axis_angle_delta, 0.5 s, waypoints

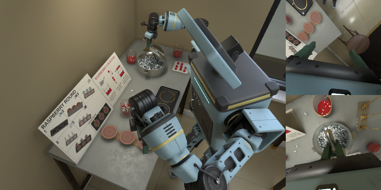R 192 -690 1061, 11 -8 -99, -67 -75 -1, 15. L 440 180 1248, 0 0 -100, 1 100 0, 110. Base. Camera 542 608 1970, -16 -66 -74, -98 22 1

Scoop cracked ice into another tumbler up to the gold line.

right position: 0.6 1.7 -0.8; rotation: 0.11 0.15 0.98 21.5; gripper: 0.0
left position: 0.0 0.0 0.0
base: 0.0 0.0 0.0
